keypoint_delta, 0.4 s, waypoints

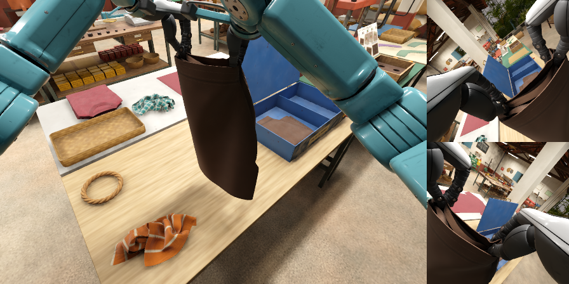R 49 188 479, -9 96 28, 31 -24 92, 0, tips 15 37 125, 22 50 125, 6 51 126. L -71 182 544, 20 97 15, -58 24 -78, 0, tips 16 -36 124, 21 -49 125, 3 -47 122. Base. Head 0 42. Camera 759, 0 67 74, 100 0 0

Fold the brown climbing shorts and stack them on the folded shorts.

R501465500501499501501499501t507545474i496471483m499486491 L499465501500500500500500500t505458477i496529483m503508496 B500500500 E500501
